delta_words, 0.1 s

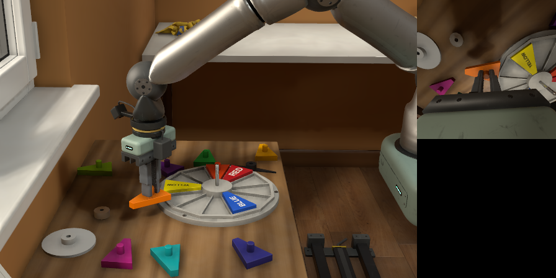R -115 539 1098, 0 100 0, 59 0 81, 13. Base. Camera 603, 0 37 93, 100 0 0

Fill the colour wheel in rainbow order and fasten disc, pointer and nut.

R right 17 up 33 away 29 ccw 13 close 13
